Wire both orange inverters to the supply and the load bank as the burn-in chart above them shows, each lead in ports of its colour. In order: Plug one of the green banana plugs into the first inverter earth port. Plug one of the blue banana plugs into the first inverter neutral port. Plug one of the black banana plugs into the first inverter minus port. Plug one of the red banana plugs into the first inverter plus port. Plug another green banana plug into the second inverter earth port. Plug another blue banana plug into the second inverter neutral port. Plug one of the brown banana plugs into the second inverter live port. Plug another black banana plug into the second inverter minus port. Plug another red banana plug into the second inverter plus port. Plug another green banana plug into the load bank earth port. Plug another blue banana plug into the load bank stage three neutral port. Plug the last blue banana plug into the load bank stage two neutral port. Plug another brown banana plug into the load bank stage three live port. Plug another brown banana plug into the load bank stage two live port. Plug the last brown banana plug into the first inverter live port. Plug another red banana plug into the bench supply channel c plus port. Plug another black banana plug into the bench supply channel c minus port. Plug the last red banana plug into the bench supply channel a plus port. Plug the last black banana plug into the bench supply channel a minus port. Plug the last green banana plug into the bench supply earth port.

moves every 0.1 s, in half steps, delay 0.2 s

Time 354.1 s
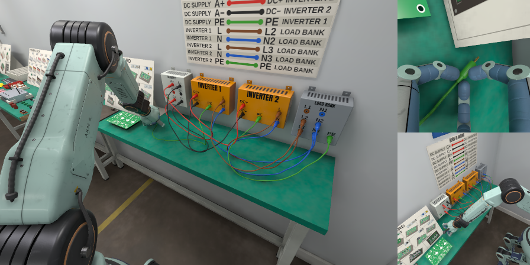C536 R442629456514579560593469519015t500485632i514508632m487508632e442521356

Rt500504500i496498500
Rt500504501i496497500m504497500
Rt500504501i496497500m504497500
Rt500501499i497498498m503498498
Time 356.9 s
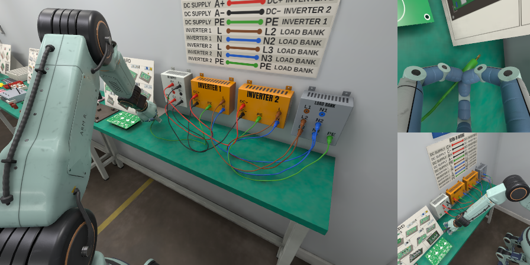C536 R441622454514579560593469519000t500490633i505502630m492505633e442516352

R500454497504500501500
R500428497508500499500
R498408496511502499500
R498402496511506493500
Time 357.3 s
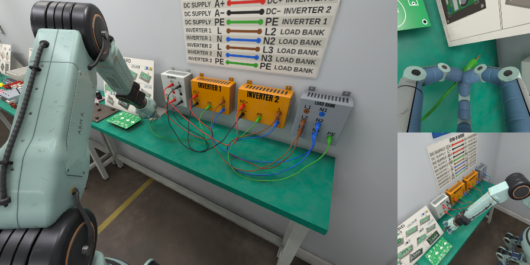C536 R441616453514577562593468519000t500490633i505502630m492505633e442513350

R501406498507510488500
R504414501501518480500t500511492i490494492m514491487
R507432504495526472500t500512491i488494491m516490486
R511460506487532471500t500513490i487493489m517489484
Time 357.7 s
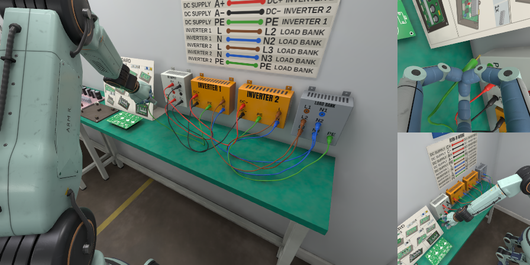C536 R441594453522571566591461511000t500490633i505502630m492506633e441504341

R512486510483536473500t500514489i486492488m518488483
R517506517481538476500
R519524521481538482500
R518544523485528487500
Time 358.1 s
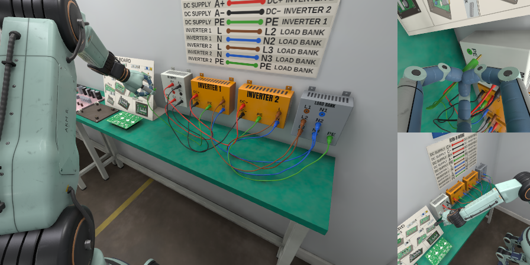C536 R444587453547571553584446497000t500490633i505502630m492506633e435507344

R515558520489516491500
R511550515494508495500t500513491i488493490m516489485
R506534508t500510492i490495493m514491488
R503518503
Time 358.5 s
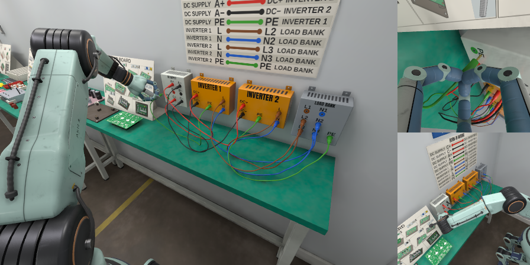C536 R448595457563571532577437487000t500490633i505502630m492506634e429524357

hold
hold
hold
R509504502497504503500
R516508503493506505500
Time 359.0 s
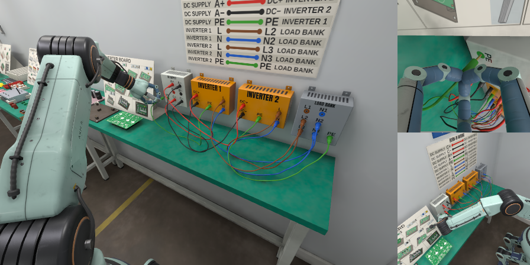C536 R449600458564570531576437487000t500490633i505502630m492506634e429527360

R514508502495504503500
R510504501
R508504499
R508504499
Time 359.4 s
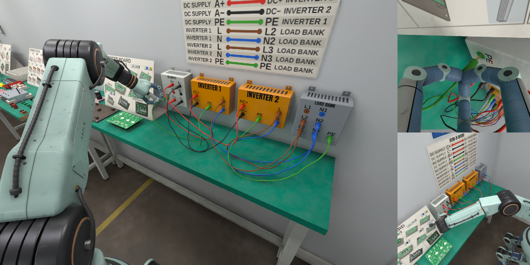C536 R451601458563573527577438487000t500490633i505502630m492506634e430530361

R509502505t500512491i489494491m515490486
R508502509t500513491i487493490m517489485
Rt500514489i486492488m519488482
hold
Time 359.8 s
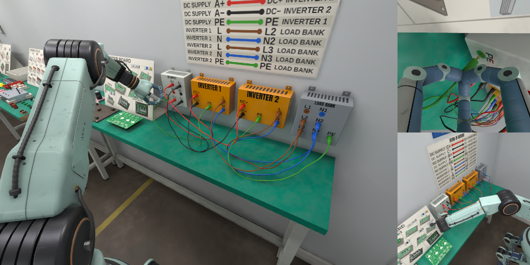C536 R452602458563573527577438487000t500490633i505502630m492505634e431530361

hold
R505498504
R500498500
R494498498
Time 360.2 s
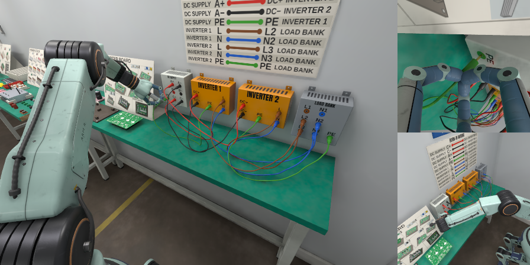C536 R452602458563573527577438487000t500490633i504502630m492505634e431530361

R488496495
R488494495t500511492i490495492m514491487
R490494499i491495493m514491488
hold
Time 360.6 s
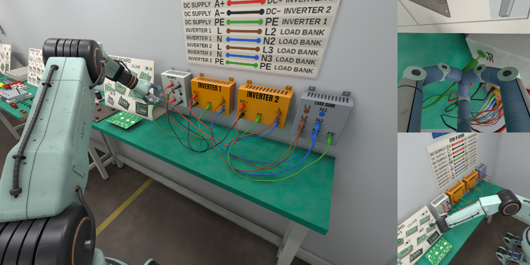C536 R451601458563573527577438487000t500490633i504502630m492505634e430529361

hold
hold
R503502503
R507504504
R509504502
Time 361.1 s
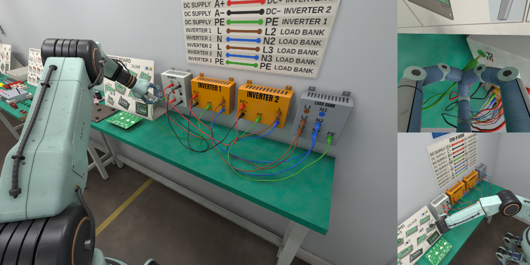C536 R450600458563573527577438487000t500490633i505502630m492505634e429529360

R508504499
R508504499
R507504501
R506504505
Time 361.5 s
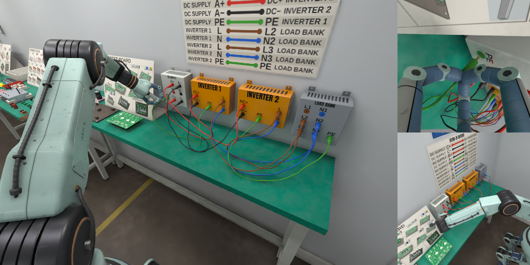C536 R451601458563573527577438487000t500490633i505502630m492505634e430529361

R506500508
hold
R503500503502502501500t500512491i489494491m516490486
Rt500513490i487493490m517489484
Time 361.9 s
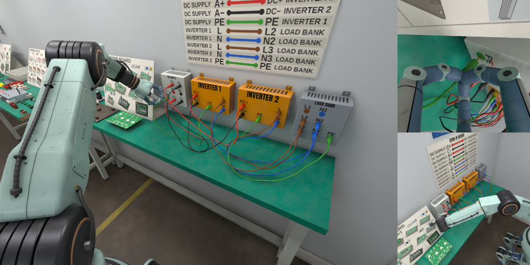C536 R453602459563573527577438487000t500490633i504502630m492505634e431530361

Rt500515489i486492488m519489482
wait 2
R505498507
R507498511
R510500513501498498500
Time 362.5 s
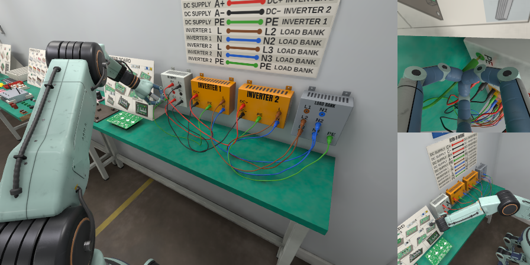C536 R453602459563573527578438486000t500490633i504502630m492505634e431530361

R510500513m519488482
R511498515
R513500516
R514502514
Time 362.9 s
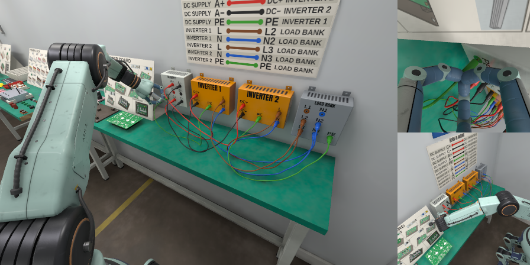C536 R453602460563573528577438486000t500490633i504502630m492505634e431532362

R510500513
hold
hold
R506502505i487493489m519489483
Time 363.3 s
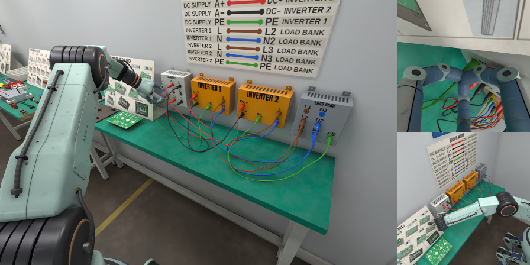C536 R454601461563573527577438487000t500490633i504502630m491505634e431533363

R501502498t500510492i492496493m514492487
R501502498t500501496i502501499m503498494
R501500498t500495499i509505502m495502498
R497496495t500494499i510506503m494503499
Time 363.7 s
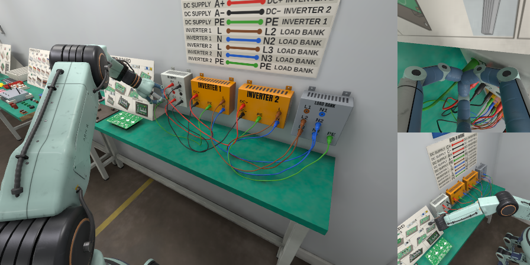C536 R454601461563573528577438487000t500490633i504502630m492505634e431532362

R492490488t500494501i510506504m494503501
R488482483t500497501i506504502m497502501
R487476479i501501501
R480462471
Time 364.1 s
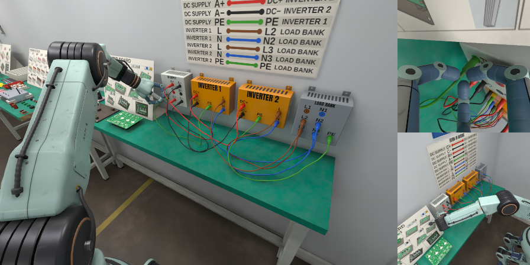C536 R454601460563572528577438486012t500485632i511506631m488507632e431530361

R474448463t500494500i504503500m495503500
R470436454i505503500m494503500
R465428448m495503500
R459422440t500488501i512506501m488507501
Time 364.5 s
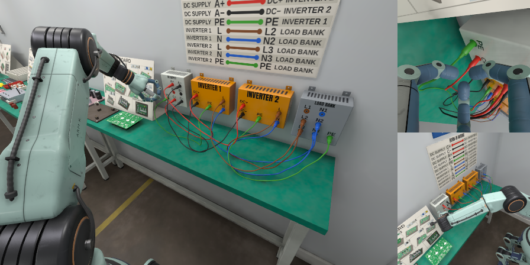C536 R449593453563572528577438486019t500482633i515509633m485508632e430521356

R456420434
R454424430
R452432429
R452446429i501501500
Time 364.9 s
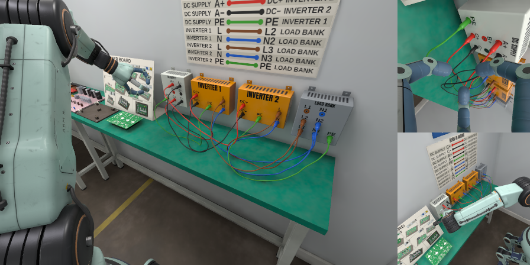C536 R440576441563572529577438486043t500470634i525514634m475515633e429508345

R455460432
R462474442
R472486459
R484494479
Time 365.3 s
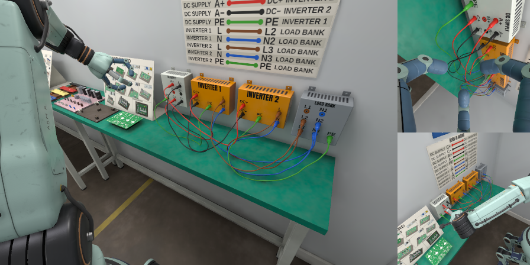C536 R431565427563572529577438486050t500467634i529516634m471517633e428498332

R495498493
hold
hold
hold
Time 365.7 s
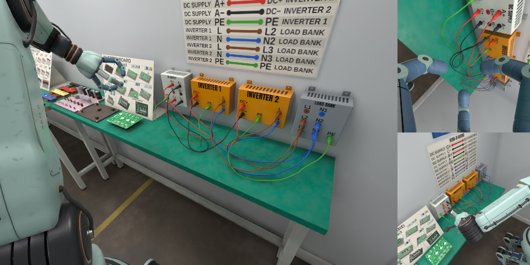C536 R426562419563572528577438486050t500467634i529516634m471517633e428496329

hold
hold
hold
hold
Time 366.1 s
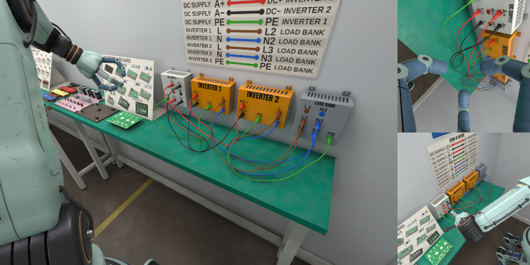C536 R426562419563573528577438486050t500467634i529516634m471517633e428496329

hold
hold
hold
hold
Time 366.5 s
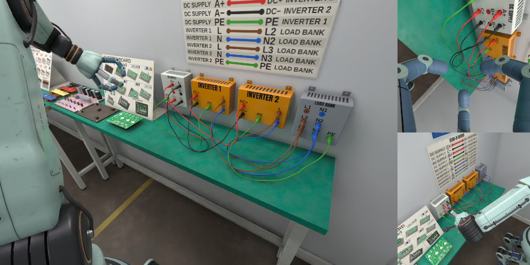C536 R426562419563573528577438486050t500467634i529516634m471517633e428496329

done
